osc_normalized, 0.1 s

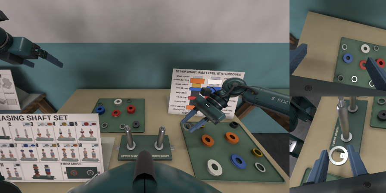R 340 -179 1007, -28 65 -71, 92 39 0, 35. L 502 409 1197, 61 0 -79, 0 -100 0, 110. Base. Head 0 41. Camera 114 0 1363, 75 0 -66, 0 -100 0

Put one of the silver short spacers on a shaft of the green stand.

[-0.005, 0.104, 0.090, 0.013, 0.012, 0.044, 0.56, 0.000, 0.000, 0.000, 0.000, 0.000, 0.000, -1.00, 0.000, 0.000, 0.000, 0.000, 0.000]
